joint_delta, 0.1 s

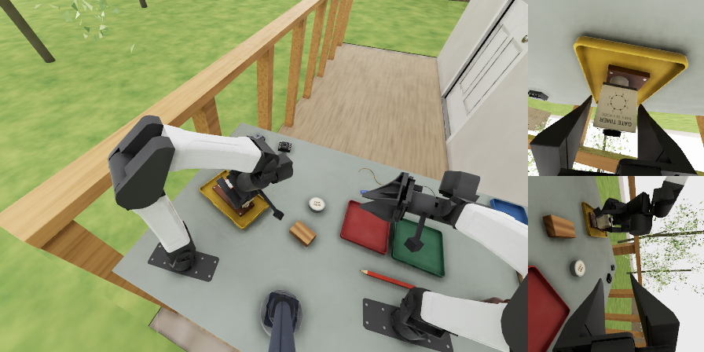R joints -8 -17 145 15 14 37, 281 -158 164, 28 94 -19, 3 19 98, 45. L joints 44 1 120 67 128 105, 283 185 59, 34 53 -78, -85 53 -1, 75. Camera -86 20 641, 62 16 -77, 26 -97 0

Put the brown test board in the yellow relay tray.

R500500500500500500499 L500496479528501496500
